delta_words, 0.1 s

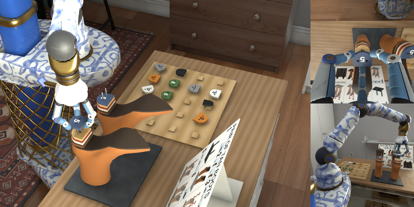R -234 839 878, 1 100 -1, 80 -1 60, 40, tips 0 -27 146, 24 14 146, -24 14 146. Base. Camera 1100, -1 66 75, 100 2 0

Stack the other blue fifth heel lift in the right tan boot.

R down 18 close 15t500514495i481491491m520490491
